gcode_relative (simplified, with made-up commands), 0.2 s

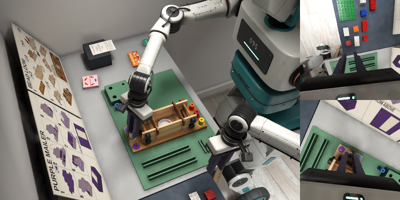R 599 6 64, 16 7 -98, 40 -92 0, 20. L 395 286 157, 14 1 -99, 99 6 14, 31. Base. Camera 758 681 1114, -20 -60 -78, -95 32 0

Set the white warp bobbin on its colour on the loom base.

T1 G91 G1 X0.0 Y0.1 Z-4.7 A0.0 B0.0 C0.0 S8.5
